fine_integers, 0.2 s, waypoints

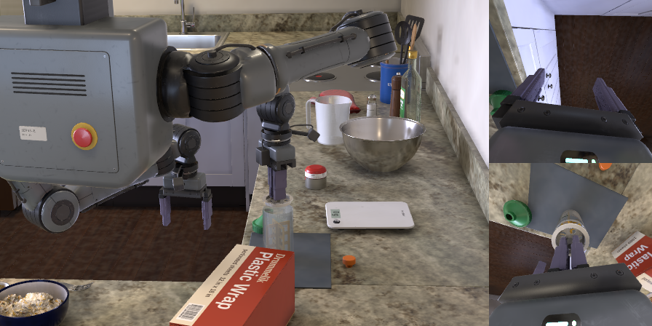R 442 -258 169, 0 0 -100, -77 -64 0, 10. L 464 -24 68, 0 0 -100, 0 100 0, 94. Camera -1264 -662 861, 91 26 -33, 26 -96 -3
44244,-25761,16874,28432,-13272,27,1041,46373,-2364,6801,-1,31415,-3,9400

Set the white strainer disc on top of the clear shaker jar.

44243,-25741,15574,28318,-13220,141,10,46365,-2316,6797,-4,31416,0,9400
